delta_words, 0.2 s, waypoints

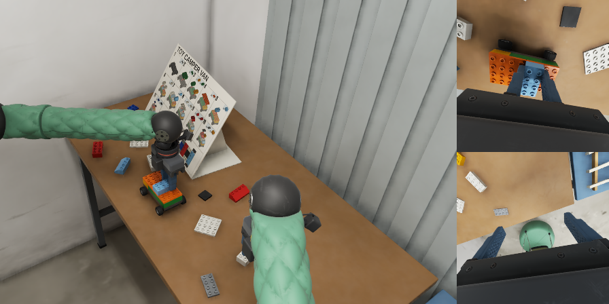R 106 737 499, 0 100 0, 46 0 -89, 110. L -130 917 925, 0 100 0, 60 0 -80, 30. Base. Camera 993, 3 65 76, 100 -5 0

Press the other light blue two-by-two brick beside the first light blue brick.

R right 0 L right 0 tipaway 0 close 30 B500500500
